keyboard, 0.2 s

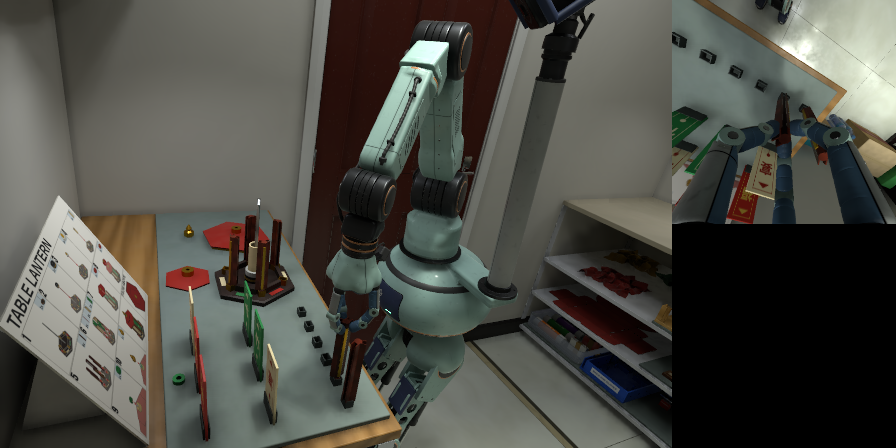R 79 473 628, 0 100 -1, 37 0 -93, 11, tips 0 -12 146, 12 7 146, -12 7 146. Base. Camera 626, 5 40 91, 99 -13 0

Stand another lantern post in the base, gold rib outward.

> r5 x11 thumb 0 9 -6 index -10 -6 -8 middle 9 -6 -9
